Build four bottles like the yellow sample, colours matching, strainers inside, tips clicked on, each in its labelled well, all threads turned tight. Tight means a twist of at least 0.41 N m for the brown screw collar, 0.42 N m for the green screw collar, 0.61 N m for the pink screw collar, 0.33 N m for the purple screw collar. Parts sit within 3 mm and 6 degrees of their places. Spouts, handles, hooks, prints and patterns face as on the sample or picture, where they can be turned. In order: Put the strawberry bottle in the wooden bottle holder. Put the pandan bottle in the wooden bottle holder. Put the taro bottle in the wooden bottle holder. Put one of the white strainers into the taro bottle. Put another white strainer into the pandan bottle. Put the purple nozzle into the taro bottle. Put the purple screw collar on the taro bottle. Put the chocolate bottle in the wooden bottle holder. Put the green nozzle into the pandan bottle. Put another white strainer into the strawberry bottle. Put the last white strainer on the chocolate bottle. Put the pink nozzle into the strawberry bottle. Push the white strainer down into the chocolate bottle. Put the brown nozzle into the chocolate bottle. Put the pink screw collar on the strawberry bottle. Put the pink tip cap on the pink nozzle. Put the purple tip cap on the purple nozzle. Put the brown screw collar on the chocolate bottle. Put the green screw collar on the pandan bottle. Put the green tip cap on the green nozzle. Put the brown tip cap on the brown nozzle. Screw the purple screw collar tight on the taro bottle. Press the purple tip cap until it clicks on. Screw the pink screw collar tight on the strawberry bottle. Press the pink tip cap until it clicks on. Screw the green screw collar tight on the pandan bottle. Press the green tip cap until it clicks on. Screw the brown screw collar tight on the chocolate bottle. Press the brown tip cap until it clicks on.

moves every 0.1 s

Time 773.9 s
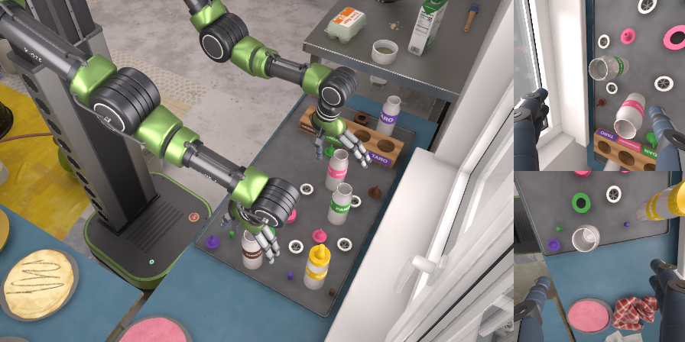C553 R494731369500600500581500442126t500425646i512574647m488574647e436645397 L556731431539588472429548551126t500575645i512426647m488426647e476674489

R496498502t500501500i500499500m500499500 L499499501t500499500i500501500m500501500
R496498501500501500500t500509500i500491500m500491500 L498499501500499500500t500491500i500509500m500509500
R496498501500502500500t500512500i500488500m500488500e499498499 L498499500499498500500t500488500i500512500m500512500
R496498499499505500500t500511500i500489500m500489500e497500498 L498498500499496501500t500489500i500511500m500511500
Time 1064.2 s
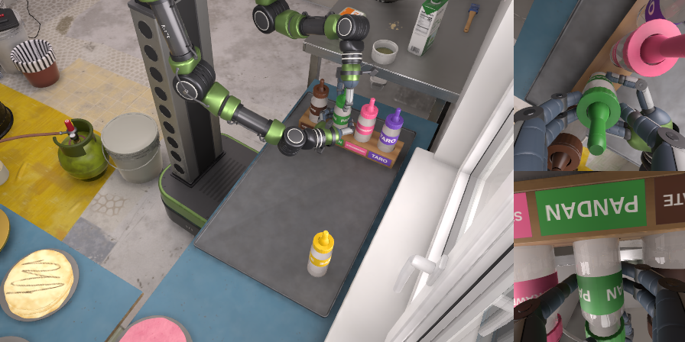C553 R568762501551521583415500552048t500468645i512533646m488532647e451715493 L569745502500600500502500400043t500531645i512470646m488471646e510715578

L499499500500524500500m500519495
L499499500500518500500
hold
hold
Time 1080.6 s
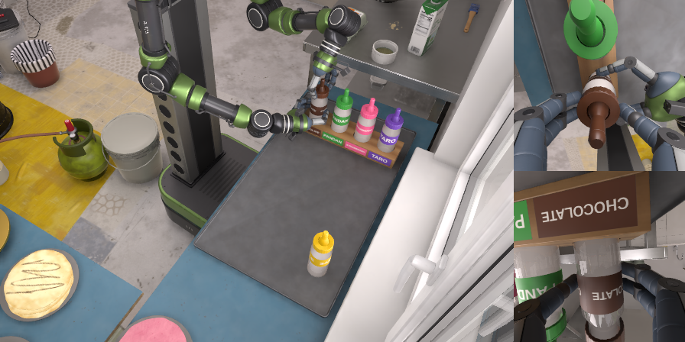C553 R550762512565521573425500566048t500468645i512533646m488533646e424716503 L550743513500600500430500428046t500532645i512469647m488469647e505717583

L499499500500474500500t500503500i500497500m500497500
L499499501500448500500t500504500i500496499m500496499
L499500501500434500500i500497500m500497500
L499499501500429500500
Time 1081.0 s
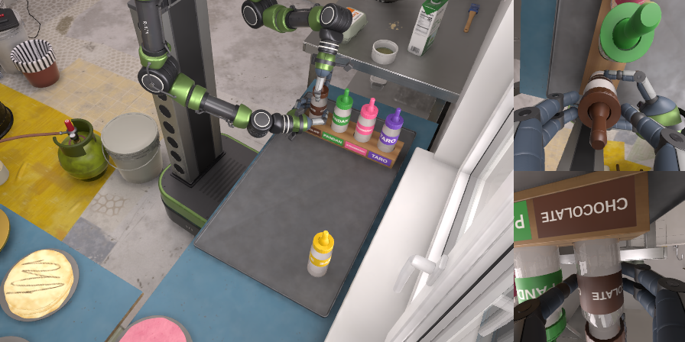C553 R550762512565521574425500566048t500468645i512533646m488533646e424716503 L550743513499600501476501403053t500536645i512466646m488466646e500717588

L499499500499428499500i500499500
L500499499499439499500t500496501i500505500m500505500
L500499499498459499500m500505500
L499499499499491499500t500496501m500505500
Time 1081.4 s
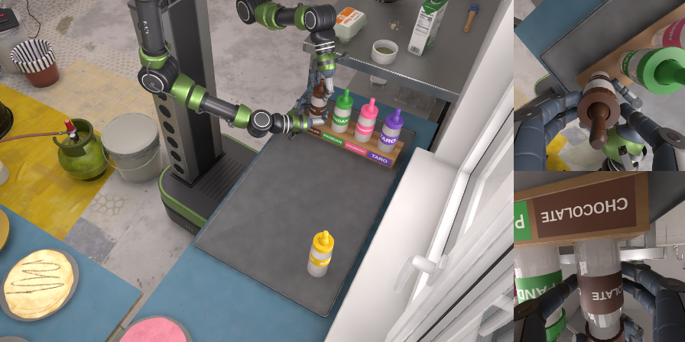C553 R550762512565521574425500566048t500468645i512533646m488532646e424716503 L551743513499600500537501407048t500533645i512469647m488468647e495717593

L499499500500526499500t500499500i500501500m500501500
L499499501500552500500t500492498i500506499m500506499
L499499501500567500500t500483495i500512497m500513497
L500499500499572501500t500478493i500516496m500517496
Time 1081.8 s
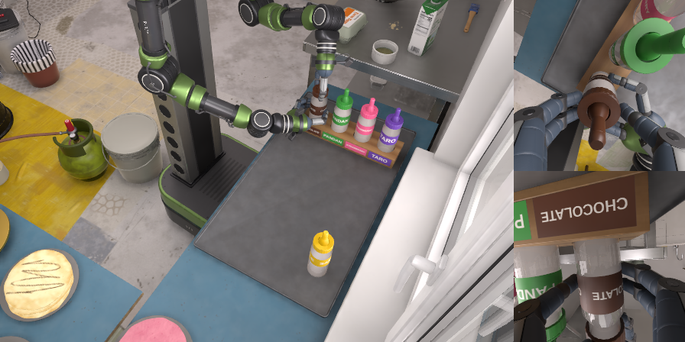C553 R550762512565521574425500566048t500468645i512533646m488533647e424716503 L550743513500600501486501401045t500531645i512470646m488470646e497717591

L499499500499573501500t500480494m500516496
L500499500499562501500t500490498i500508498m500508498
L499499500499541501500t500501500i500500501m500499500
L499499500499509500500t500503500i500498500m500498500
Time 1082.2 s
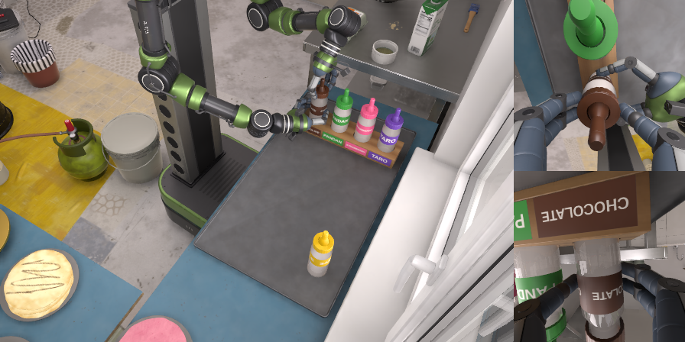C553 R550762512565521573425500566048t500468645i512533646m488533647e424716503 L551744513500600501430500429046t500532645i512469647m488469646e505716583

L499499500500474500500t500503500i500497500m500497500
L499499501500448500500t500503500i500497500m500497500
L499499501500434500500i500497500
L499499501499429499500
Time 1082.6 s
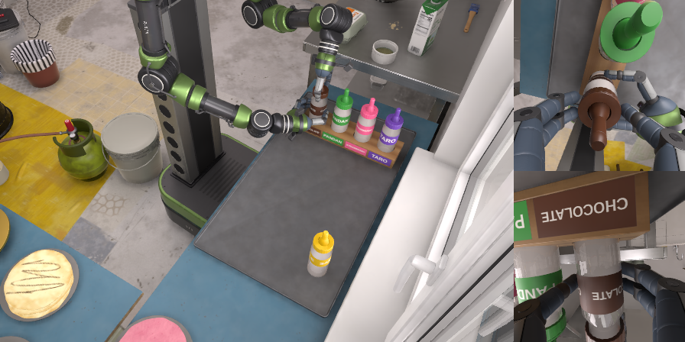C553 R550762512565521574425500566048t500468645i512533646m488533646e424716503 L550744513499600502476501403052t500535645i512466647m488466646e500717587

L499499500499428499500i500498500m500498500
L499499499499439499500t500501501
L500498499498461499500
L500499499i500499500
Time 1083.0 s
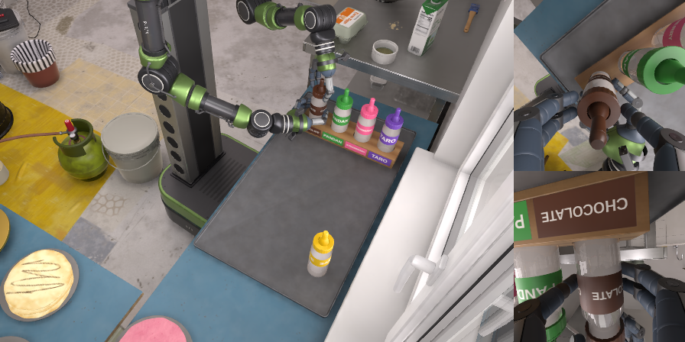C553 R550762512565521574425500566048t500468645i512533646m488533646e424716503 L551743513499600500536500407055t500537645i512465647m488465646e495717593

L500499500499494499500
hold
hold
hold
hold
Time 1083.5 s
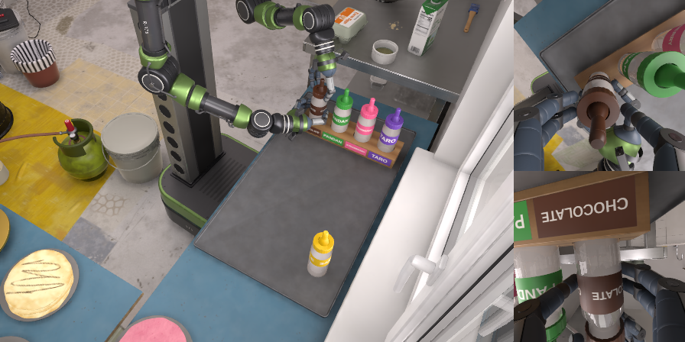C553 R550762512565521574425500566048t500468645i512533646m488533646e424716503 L551743513500600500539500408055t500537646i512465646m488465646e495717594

hold
L499500500500499500500t500495500i500505500m500505500
L499500500500502500500
L498500501501520500500t500495500i500505500
L499499501501543500500t500499500i500501500m500500501
L499499501500561500500t500491498i500506499m500506499
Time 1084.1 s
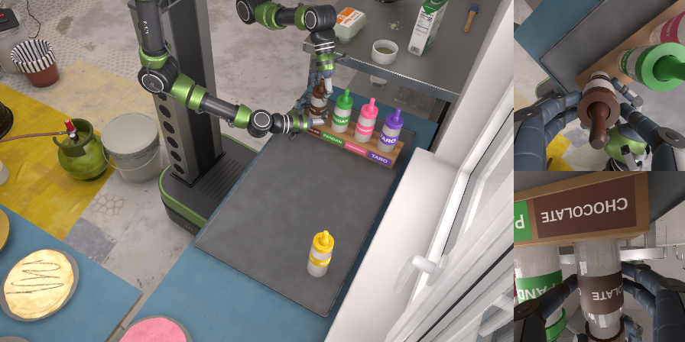C553 R549762512565521574425500566048t500468645i512533646m488533647e424716503 L550744513500600501523501403048t500533646i512468647m488468647e495717593

L500499500499570501500t500482495i500512497m500512497
L500499500499573501500t500477493i500517496m500517496
L500499500499570501500t500485496i500511498m500511498
L500499500499552500500t500496500i500503500m500503500
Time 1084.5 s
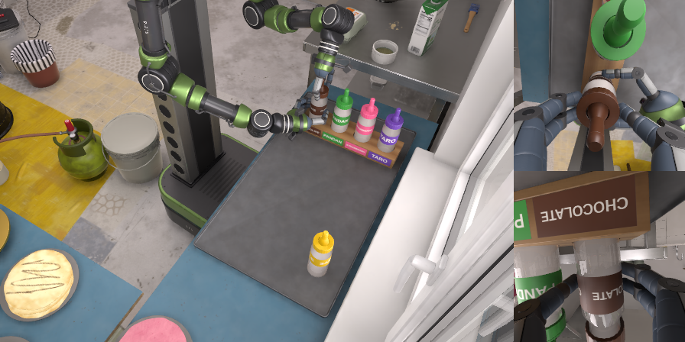C553 R550762512565521573425501566048t500468645i512533646m488533647e424716503 L550744513500600501448501414044t500530645i512470646m488470646e502717585

L499499500499527500500t500502500i500499500m500499500
L499499500500491500500t500503500i500497500m500497500
L499500501500460500500t500504500i500496500m500496500
L499500501500439500500t500504500i500496500m500496500
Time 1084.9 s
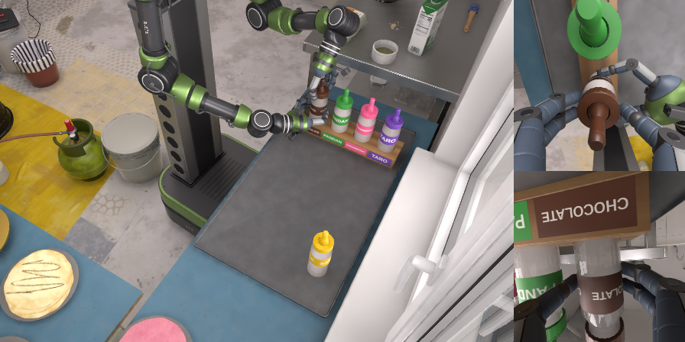C553 R550762512565521574425500566048t500468645i512533646m488533647e424716503 L550744513500600501441501419050t500534645i512467646m488467646e503717585

L499499501499430500500
L499499500499428500500
L499499500499431499500t500496500i500504500m500504500
L499499499499449499500m500505500
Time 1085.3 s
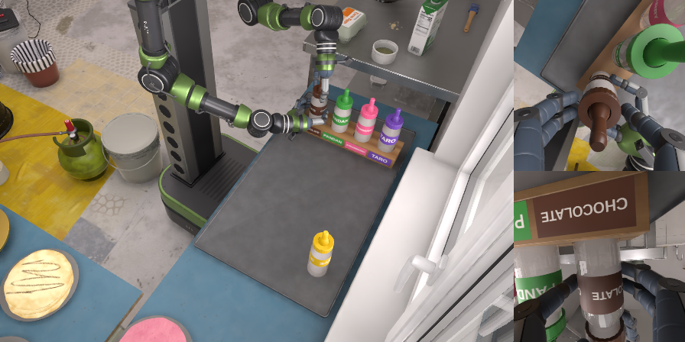C553 R550762512565521574425500566048t500468645i512533646m488533647e424716503 L550744513499600501515501401054t500536645i512465646m488465646e496717592

L499499499499473499500t500495500i500505500
L499499500499509499500t500499500i500500501m500501500
L499499501500540500500t500493499i500505499m500505499
L499499501500561500500t500485496i500512497m500511497
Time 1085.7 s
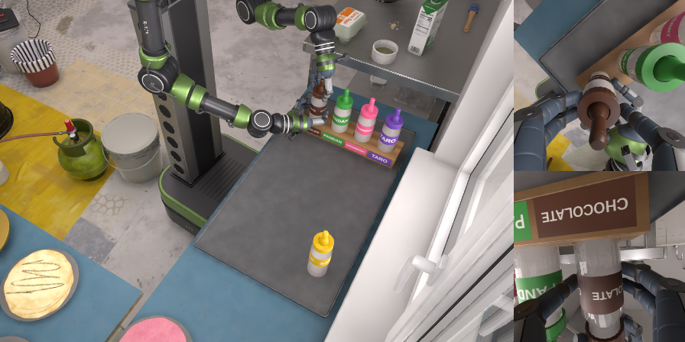C553 R550762512564521574425500566048t500468645i512533646m488533647e424716503 L550744513500600501523501403047t500533645i512468647m488468646e495717593

L500499500499570500500t500477493i500518496m500518496
L500499500499573501500i500516496m500516496
L500499499499570501500t500485496i500511498m500511498
L499498500499552501500t500495499i500504499m500504499
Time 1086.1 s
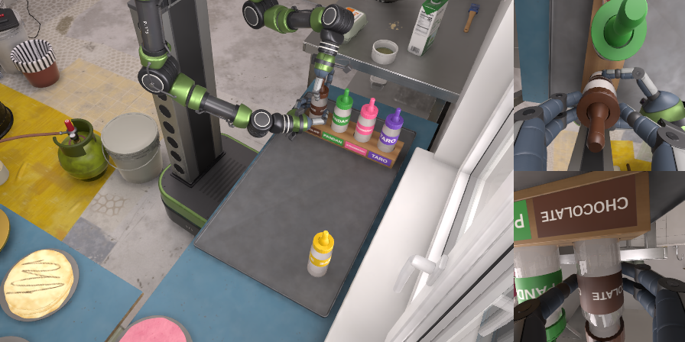C553 R550762512565521573425500566048t500468645i512533646m488533647e424716503 L550744513500600501448501414044t500531645i512470646m488470646e502717586

L499499500499527501500t500501500i500499500m500499500
L499499500499491500500t500503500i500498500m500498500
L499499501500460500500t500504500i500497500m500497500
L499499501500439500500i500497500m500497500
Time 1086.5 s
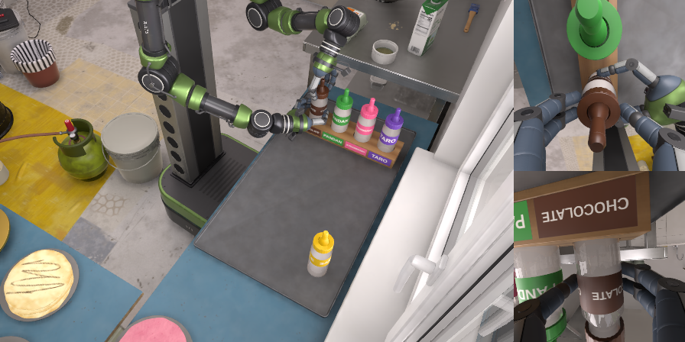C553 R550762512565521573425500566048t500468645i512533646m488533647e424716503 L551744513500600500436500423048t500533645i512468646m488468646e503717585

Rt500521495m500481495 L499499501500430500500
L499499500500428499500
L499499500499431499500t500496501i500504501m500504501
L499499499499449499500
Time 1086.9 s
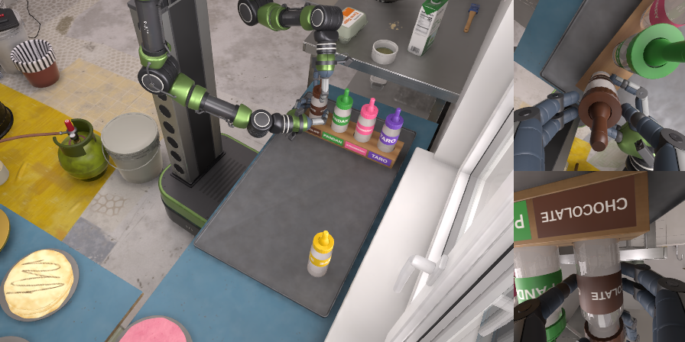C553 R550762512565521574425500566048t500467645i512533646m488532646e424716503 L550744513499600502515502401052t500535645i512466646m488466646e496717592

L499499499498473499500i500505500m500505500
L500499500499510499500i500501499m500501499
L499500501500540500500t500491497i500507498m500506498
L499500501500561500500t500483495i500513497m500511497
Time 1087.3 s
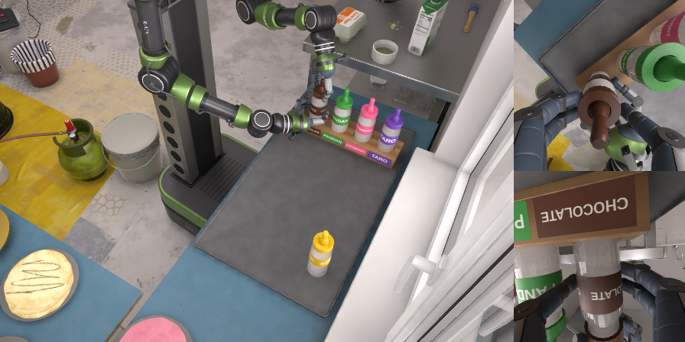C553 R550762512564521574425500566048t500467645i512532646m488532646e424717503 L550744513500600500530500405047t500533646i512469647m488469646e495717593

L499499500500570500500t500481494i500514497m500512497
L500499500499573500500t500481495i500516497m500514497
L500499499499570501500t500486497i500512498m500510498
L500499500499552501500t500496499i500504499m500504499
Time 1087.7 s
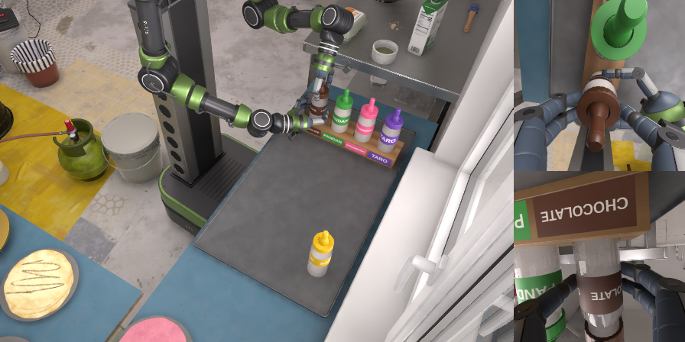C553 R550762512565521573425501566048t500467645i512532646m488532646e424716503 L550744513501600501448501414044t500531645i512470646m488470646e502717586

L499499500499527501500t500501500i500499500m500499500
L499499500499491501500t500502500i500498500m500498500
L499499501500460500500t500503500i500497500m500496500
L499499501500439500500t500503500i500497500
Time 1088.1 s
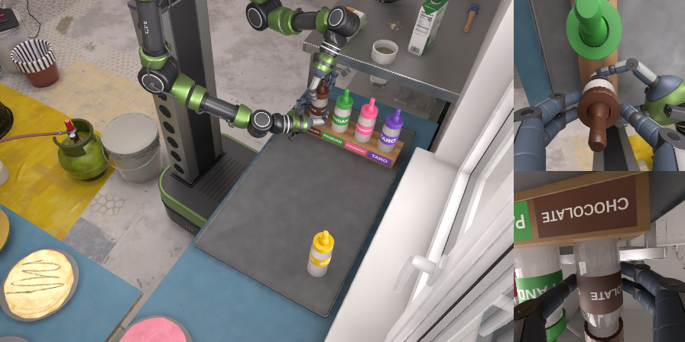C553 R550762512565521574425500566048t500467645i512532646m488532646e424716503 L550744513500600501441500419049t500534645i512468646m488468646e503717585

L499499501500430500500
L499499500499428499500
L499499500499431499500
L499499499499450499500i500499500m500499500
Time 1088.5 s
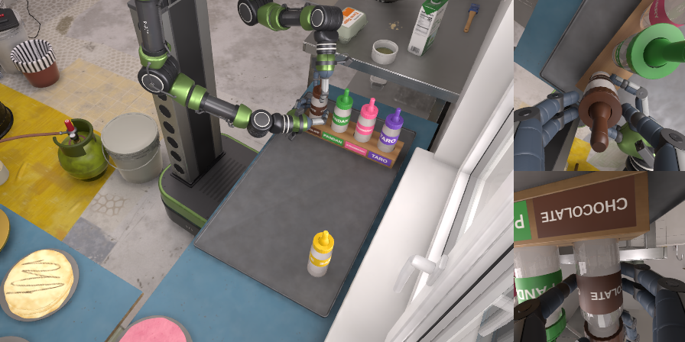C553 R550762512565521574425500566048t500467645i512532646m488532646e424716503 L550744513499600501515501401053t500536645i512466646m488466646e496717592

L499499499499472499500
L500499499499489499500
Li500499500
Lt500501500
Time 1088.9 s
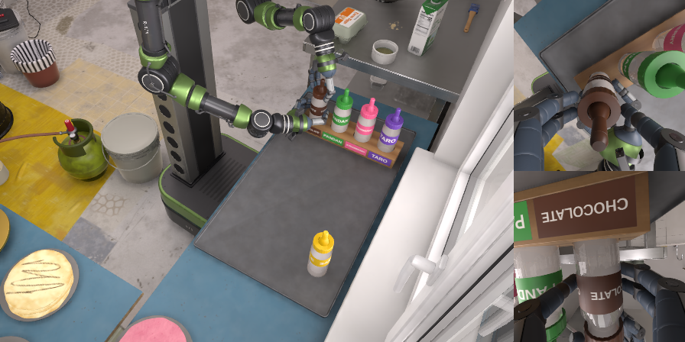C553 R550762512565521574425500566048t500467645i512532646m488532646e424716503 L551744513500600500539500408053t500536645i512465646m488466646e495717594

Lt500501501m500499501
L498499501500500500500t500496501i500505501m500504501
L498500501500499500500i500505500
L499500501500510500500t500495500m500505500
L499500501500532500500m500502500
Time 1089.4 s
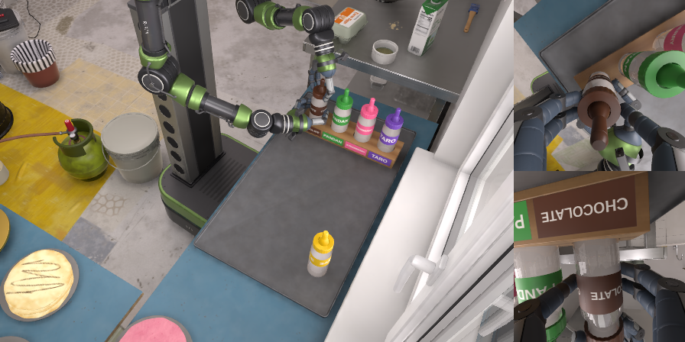C553 R550762512564521574425500566048t500467645i512532646m488532646e424716503 L550744513500600500539500408048t500533646i512468647m488468647e495717594

L499500501500553500500t500490497i500507498m500507498
L500499501500566500500t500481495i500513497m500513497
L500499500500571501500t500479493i500515496m500515496
L500499500499573501500i500515497
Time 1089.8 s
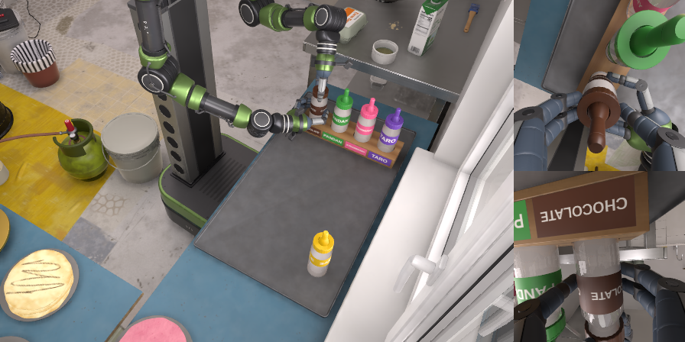C553 R549762512565521574425501566048t500467645i512532646m488532646e424716503 L550744513500600501486501401044t500531645i512470646m488470646e499717589

L500499500499562501500t500490498i500508499m500508499
L499499500499542501500t500501500i500500501m500500501
L499499500499509500500t500503501i500499500m500499500
L499499500500474500500t500503501i500497500m500497500
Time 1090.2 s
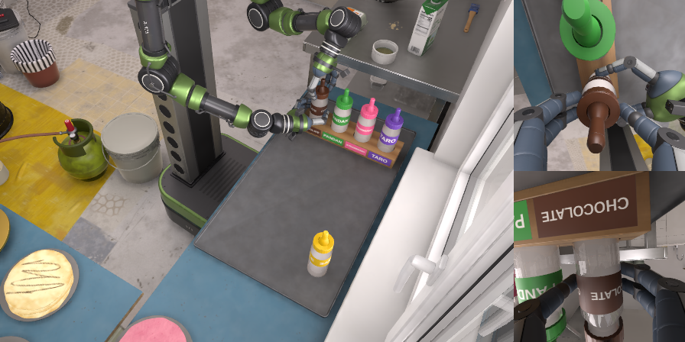C553 R550762512565521573425500566048t500467645i512532646m488532646e424716503 L551744513500600500430500429047t500533645i512469647m488469647e505716583

L499500501500448500500t500504500i500496499m500496499
L499499501500434500500
L499499501500429500500i500498500
L499499500499428499500
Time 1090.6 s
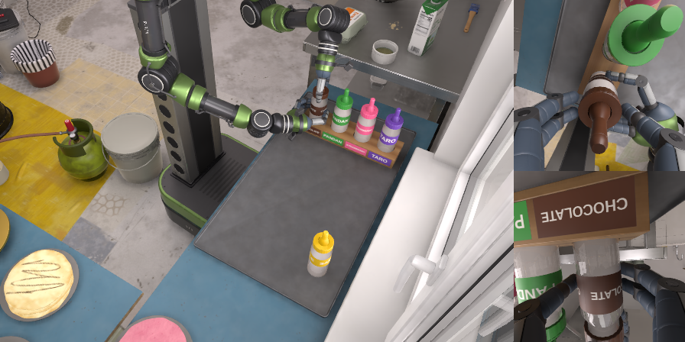C553 R549762512565521574425500566048t500467645i512532646m488532646e424716503 L550744513499600502485501401054t500536645i512465646m488465646e498717590

L499499499499439499500t500495501i500504501m500504501
L499499499498459498500
L499499499499491499500t500495500i500505500
L499499501500526500500t500498500i500501500m500501500
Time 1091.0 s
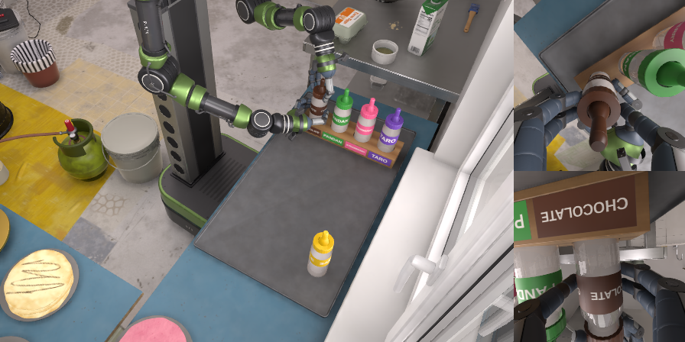C553 R550762512565521574425500566048t500467645i512532646m488532646e424717503 L550744513500600500537500407048t500533646i512468647m488468647e495717594

L499499501500552500500t500491497i500507498m500506498
L500499501500566500500t500483495i500513497m500512497
L500499500499572500500t500480494i500514497m500514497
L500499500499573501500t500480495i500515497m500514497
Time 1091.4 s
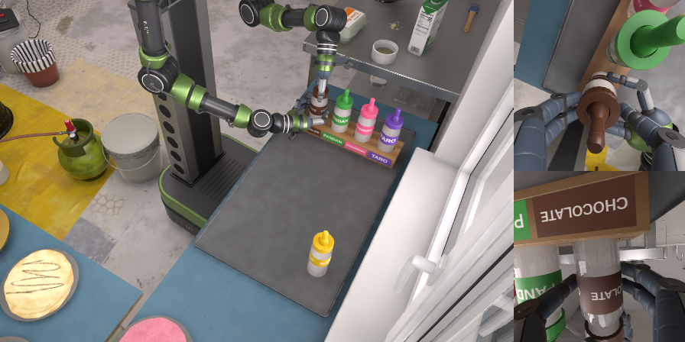C553 R550762512565521573425501566048t500467645i512532646m488532646e424716503 L550745513500600501476501403044t500531645i512470646m488470646e499717589

L499498500499562501500t500490498i500508499m500507499
L499499500499542501500t500501500i500499500m500499500
L499499500499509501500t500502500i500498500m500498500
L499499500500474500500t500503500i500497500m500497500
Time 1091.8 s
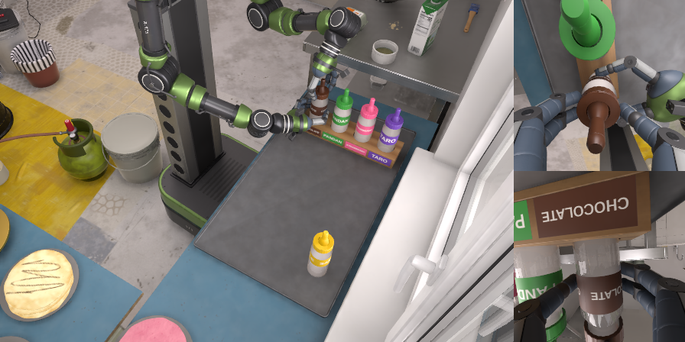C553 R550762512565521573425500566048t500467645i512532646m488532646e424716503 L550744513500600500430500429048t500533645i512468646m488469646e505716583

L499499501500448500500t500503500i500497500m500497500
L499499501500434500500t500503500
L499499501499429499500
L499499500499428499500
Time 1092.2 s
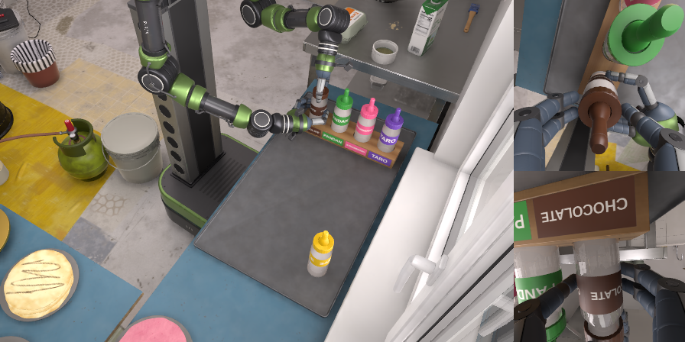C553 R549762512565521574425500566048t500467645i512532646m488532646e424716503 L550745513499600501485501401053t500536645i512466646m488466646e498717590

L499499499499439499500t500495500i500505500m500505500
L499499499499459499500t500495500
L499499499499482499500
L499500500499500499500t500501500i500501500m500505500
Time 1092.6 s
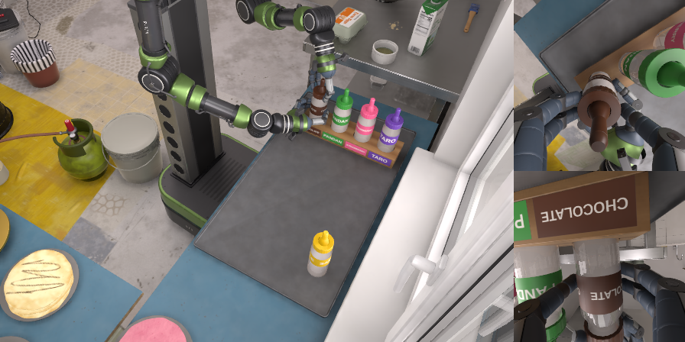C553 R550762512564521574425500566048t500467645i512532646m488532646e424717503 L550744513500600500538501408047t500533645i512469646m488469647e495717594

L499501501500515500500t500495499i500503499m500503499
Rt500523494i500482497 L499501501500527500500t500486497i500510498m500510498
L500500501500533500500t500477493i500516496m500515496
L500500501499532500500t500477493i500517496m500516496
